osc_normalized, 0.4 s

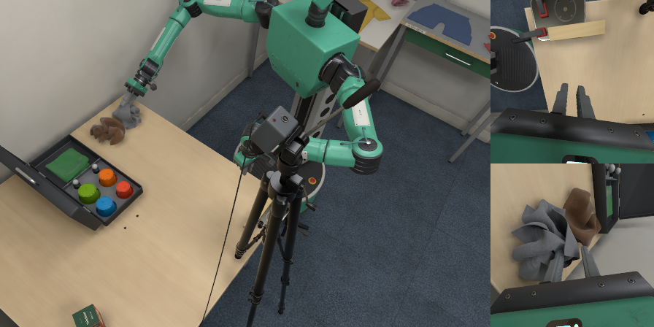R 734 -422 68, 79 25 -57, 54 17 82, 31. L 541 267 225, -1 0 -100, 100 7 -1, 16. Base. Camera 1129 855 1418, -41 -42 -81, -81 58 11

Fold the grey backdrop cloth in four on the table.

[-0.002, 0.008, -0.018, 0.000, 0.000, 0.000, 0.44, 0.000, 0.000, 0.000, 0.000, 0.000, 0.000, 0.71, 0.000, 0.000, 0.000]
